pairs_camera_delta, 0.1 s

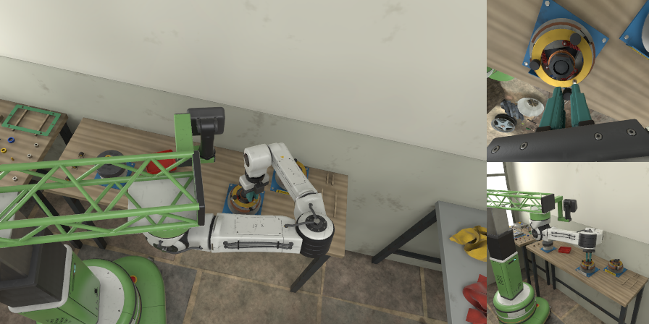R 33 126 1336, -5 63 78, 88 -34 33, 15. Base. Camera 1313, 10 -53 -84

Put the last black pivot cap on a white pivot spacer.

position x=+11 y=+10 z=+18 rotation rx=+0.6 ry=-2.3 rz=-4.5 grip=-15 | base forward=+0 left=+0 turn_left=+0.0
